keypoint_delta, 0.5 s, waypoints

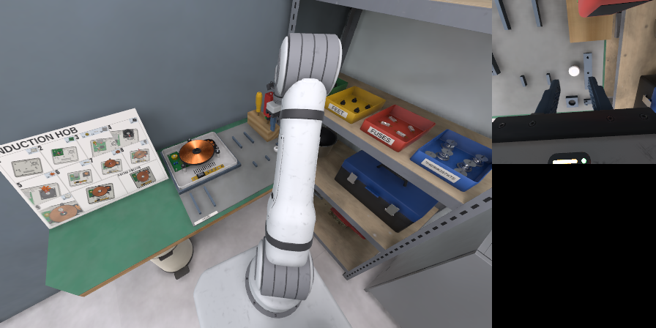R 138 511 677, 0 100 -1, 85 1 53, 42. Base. Camera 648, 0 75 66, 100 0 0

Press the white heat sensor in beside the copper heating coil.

R507582479500500501500500501 B500500500
